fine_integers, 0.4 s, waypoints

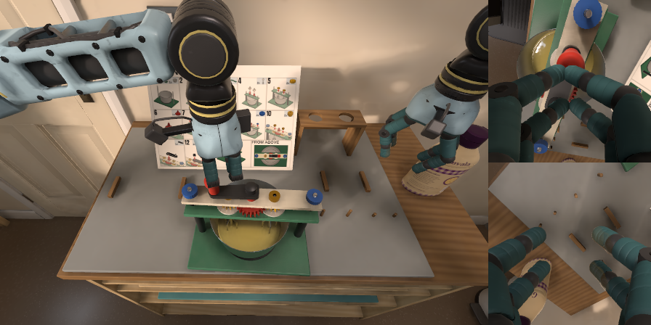R 417 -300 1114, 1 0 -100, 64 77 1, 40, tips 19 -28 131, 19 28 132, -19 28 131, -19 -28 131. L 371 39 1113, 1 0 -100, 97 26 1, 0, tips 18 2 129, 19 -10 130, -19 -8 131, -19 7 131. Base. Head 0 50. Camera 127 -1 1431, 64 0 -77, 0 -100 0
41743,-30040,111397,10686,29480,102,4009,1851,-2843,13113,1857,2786,13150,-1857,2793,13131,-1857,-2773,13115,37087,3947,111267,19104,24877,50,0,1839,209,12867,1857,-1017,13000,-1857,-754,13094,-1857,741,13088,0,0,0,24,8727

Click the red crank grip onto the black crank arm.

41957,-30049,111331,10692,29495,82,4029,1851,-2881,13107,1857,2759,13149,-1857,2857,13122,-1857,-2786,13112,37298,3868,110107,19098,24873,-51,0,1841,723,13074,1857,-850,13081,-1857,-830,13104,-1857,826,13092,3,-3,-1,31,8731
